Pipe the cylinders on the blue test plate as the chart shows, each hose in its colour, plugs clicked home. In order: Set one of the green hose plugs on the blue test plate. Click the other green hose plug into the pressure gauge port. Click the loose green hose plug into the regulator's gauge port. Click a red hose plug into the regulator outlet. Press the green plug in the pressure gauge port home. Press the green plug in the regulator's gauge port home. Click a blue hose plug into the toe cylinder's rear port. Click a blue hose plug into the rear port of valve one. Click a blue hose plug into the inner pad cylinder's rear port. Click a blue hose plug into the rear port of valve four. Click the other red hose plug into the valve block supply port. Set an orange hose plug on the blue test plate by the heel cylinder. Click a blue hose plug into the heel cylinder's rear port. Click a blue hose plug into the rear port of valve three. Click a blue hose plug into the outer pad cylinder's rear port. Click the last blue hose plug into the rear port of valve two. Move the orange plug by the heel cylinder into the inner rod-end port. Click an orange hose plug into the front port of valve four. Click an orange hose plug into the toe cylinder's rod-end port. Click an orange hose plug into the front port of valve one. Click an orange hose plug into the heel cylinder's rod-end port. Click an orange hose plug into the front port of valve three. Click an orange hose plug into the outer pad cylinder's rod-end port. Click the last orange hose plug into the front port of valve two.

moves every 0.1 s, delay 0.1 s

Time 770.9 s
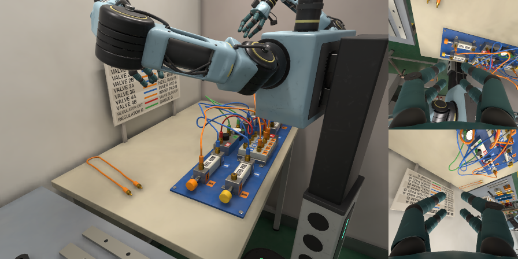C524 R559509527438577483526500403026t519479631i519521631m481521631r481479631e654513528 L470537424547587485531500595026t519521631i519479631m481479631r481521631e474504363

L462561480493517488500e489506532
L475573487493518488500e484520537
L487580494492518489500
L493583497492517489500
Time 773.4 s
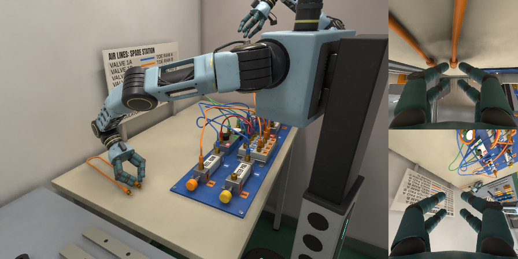C524 R559509527438577483526500403026t519479631i519521631m481521631r481479631e654513528 L454617413557561445570500572017t519518631i519484630m481483630r481517631e469539401

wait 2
Lt500501500
Li500499500
hold
L501501499t500496500i500504500m500504500r500495500
L501502499
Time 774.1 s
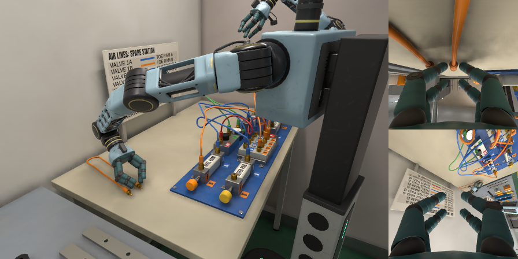C524 R559509527438577483526500403026t519479631i519521631m481521631r481479631e654513528 L454618413557562445570500572019t519518631i519483631m481482631r481518631e470540401

L501503499m500504500r500495500
Lt500496500i500505500m500504500r500495500
Lt500496500m500504500r500495500
L501503499t500495500m500504500r500495500
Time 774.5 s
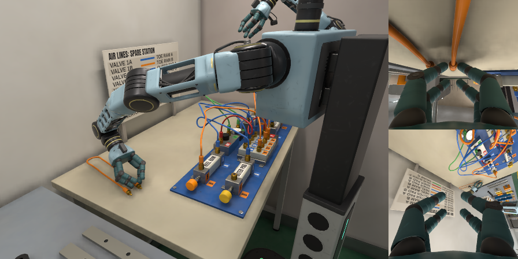C524 R559509527438577483526500403026t519479631i519521631m481521631r481479631e654513528 L454618413556562445570500572015t518514631i519483631m481486631r481513631e470540402

Lt500495500i500506500m500504500r500495500
Lt500501500i500501500m500504500r500495500
Lm500504501r500495500
Lm500504500
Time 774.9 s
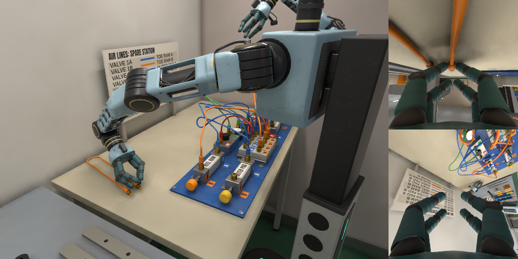C524 R559509527438577483526500403026t519479631i519521631m481521631r481479631e654513528 L454618414556562445570501572012t518511632i519483632m481491631r481507631e470540402

Lt500498499i500503499m500501499r500498499
Lt500486494i500522491m500519489r500480489
L501501499t500474485i500538476m500534474r500465472
L501498499t500469479i500547462m500542461r500458459
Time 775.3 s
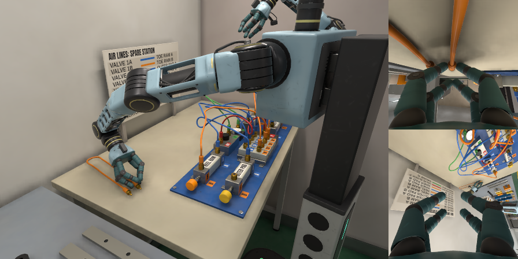C524 R559509527438577483526500403026t519479631i519521631m481521631r481479631e654513528 L454618413556562445570501572011t518511630i519483631m481493631r481505631e470540402

L501495500m500541462r500459460
L501491499t500473482r500460461
L501487499t500477486i500541471m500536471r500464469
L502485498500500500500t501482491i500535479m500530479r500470478
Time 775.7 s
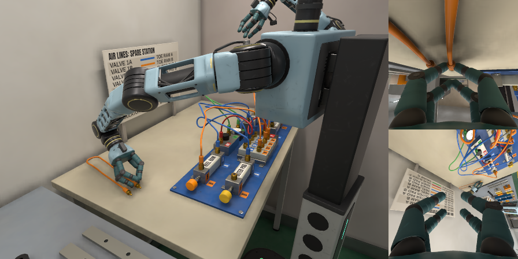C524 R559509527438577483526500403026t519479631i519521631m481521631r481479631e654513528 L454617414556562445570500572006t518508629i519485631m481494630r481503630e469539401

L501487499t501488494i500527486m500522486r500477485
L501492499t500489495i500526487m500521488r500479487
Lt500488495
hold
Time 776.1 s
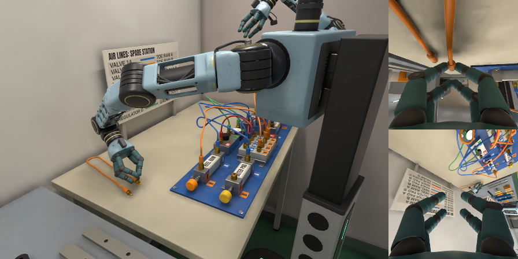C524 R559509527438577483526500403026t519479631i519521631m481521631r481479631e654513528 L454613413556562445570500571008t519509629i519485631m481493630r481503630e468536399

hold
hold
L501498499
L501495499
